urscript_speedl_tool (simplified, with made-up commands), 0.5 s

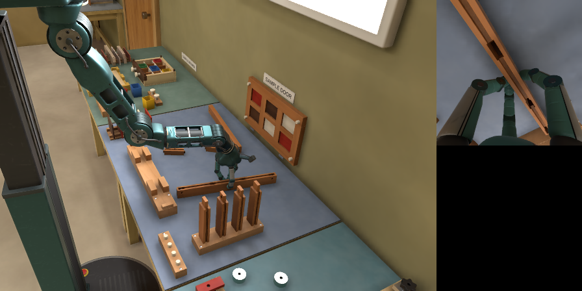R 72 907 1069, 2 100 -5, -70 -3 -71, 12, tips 0 -6 151, 26 15 152, -6 3 152. Base. Camera 939, 2 57 82, 100 -4 0

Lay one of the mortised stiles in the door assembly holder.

speedl(in_tool([0.003, 0.002, -0.069, 0.00, 0.00, 0.00]), a=5)
rq_move(255)
set_thumb([0.000, -0.013, 0.011])
set_index([0.016, 0.009, 0.017])
set_middle([-0.013, 0.008, 0.019])
set_base([0.000, 0.000, 0.000])
